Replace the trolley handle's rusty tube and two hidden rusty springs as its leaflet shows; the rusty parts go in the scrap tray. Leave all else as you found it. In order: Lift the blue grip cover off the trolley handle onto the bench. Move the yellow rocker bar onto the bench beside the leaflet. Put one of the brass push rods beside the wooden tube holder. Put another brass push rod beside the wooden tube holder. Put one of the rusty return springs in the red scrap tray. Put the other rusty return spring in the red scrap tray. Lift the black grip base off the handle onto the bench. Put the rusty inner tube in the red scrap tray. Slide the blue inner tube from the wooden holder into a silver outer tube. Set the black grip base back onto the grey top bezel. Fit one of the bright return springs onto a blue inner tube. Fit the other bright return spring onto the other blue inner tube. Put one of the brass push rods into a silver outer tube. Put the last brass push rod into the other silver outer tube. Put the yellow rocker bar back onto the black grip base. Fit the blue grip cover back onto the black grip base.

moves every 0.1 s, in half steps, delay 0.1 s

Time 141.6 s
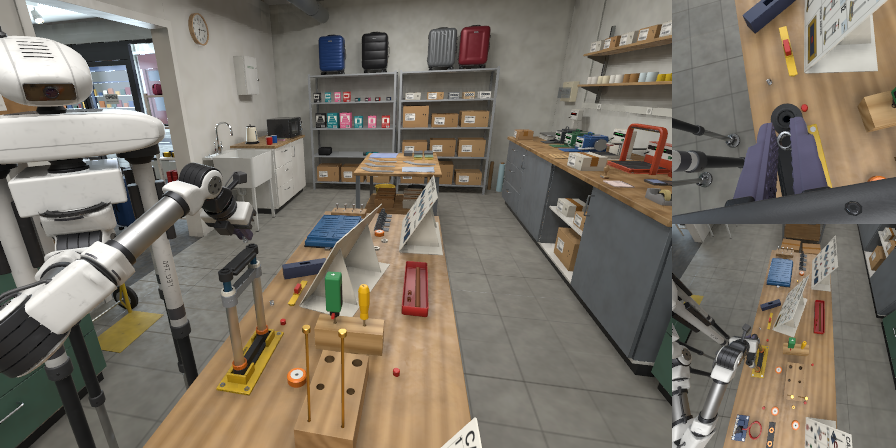C520 R440582456514577563598500478012e388576350

R502504510
R502504510
R502504510
R504504511
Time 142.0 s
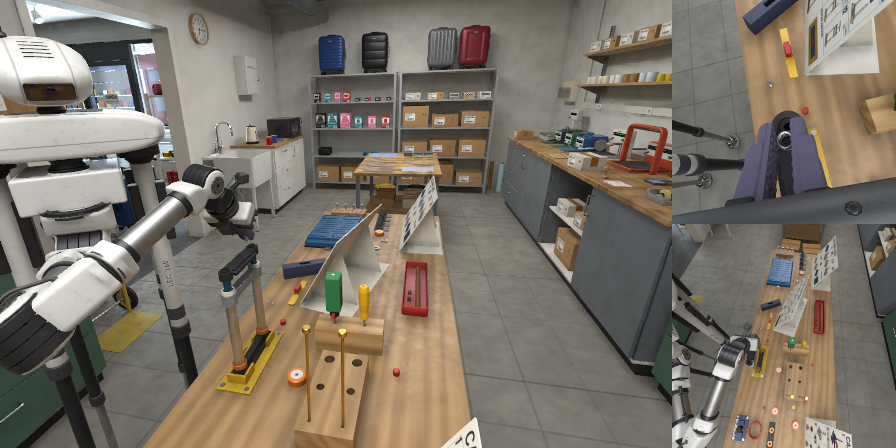C520 R441583459514577563598500478012e389575351

R504504511
R504502511
R501504512
R502506510
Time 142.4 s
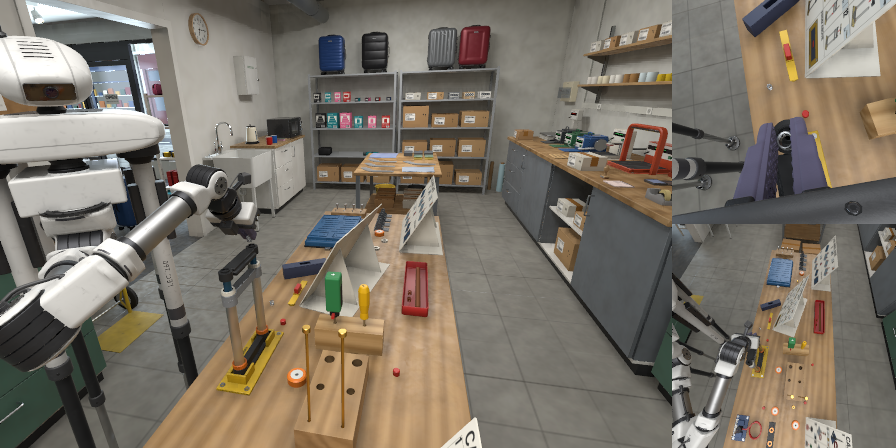C520 R441584461514577563598500478012e391575352

R502506510
R502508505
R501510503
R500512500
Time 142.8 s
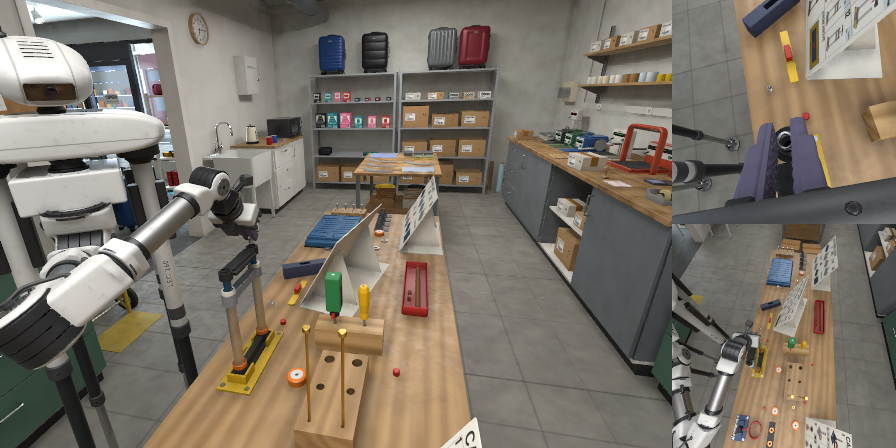C520 R442586463514577563598500478012e393575352

R500512500
R500510500
R500510500
R500512500
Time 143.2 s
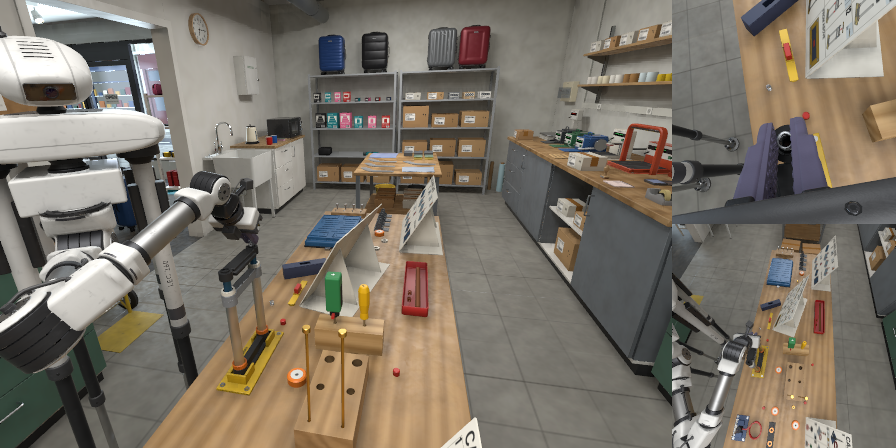C520 R442588463514577563598500478012e392576352

R500512500e504516502
R500500500e500496500
R500500500e500492500
Re500496500
